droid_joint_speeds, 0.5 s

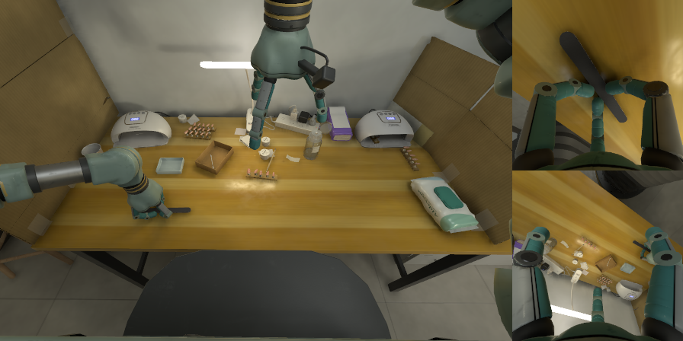R joints 112 18 -85 98 -110 122 130, 439 -35 376, 0 0 -100, 0 100 0, 142, tips 0 -82 147, 71 41 147, -71 41 147. L joints 71 57 -100 106 96 -79 -103, 432 308 3, 0 -5 -100, 100 3 0, 18, tips 0 21 133, 12 -7 132, -14 -8 132. Torso joints 353. Camera 102 2 632, 63 0 -78, 1 -100 0

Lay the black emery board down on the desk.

[0.00, 0.00, 0.00, 0.00, 0.00, 0.00, 0.00, 0.00, 0.000, 0.000, 0.000, 0.000, 0.000, 0.000, 0.000, 0.000, 0.000, 0.00, 0.00, 0.00, 0.00, 0.00, 0.00, 0.00, 0.86, 0.000, 0.014, 0.005, 0.002, -0.009, 0.002, -0.002, -0.009, 0.002, 0.000]
